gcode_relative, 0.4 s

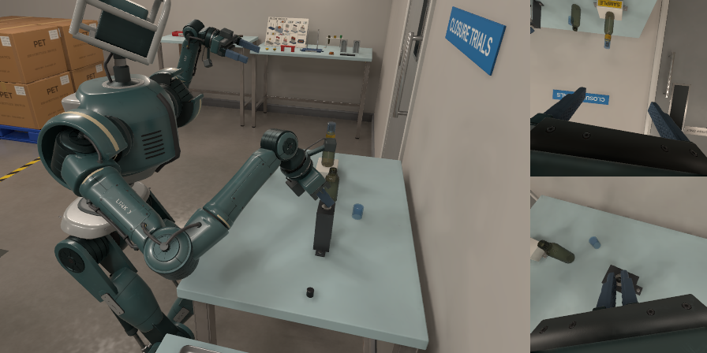R 567 -53 984, 50 38 -78, 59 -81 -1, 10. L 242 414 1220, 96 -3 -29, 6 99 11, 110. Base. Camera 607 -837 1456, -21 86 -47, 97 25 2

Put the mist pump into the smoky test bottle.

T1 G91 G1 X-0.9 Y0.2 Z55.3 A0.0 B0.0 C0.0 S6.7
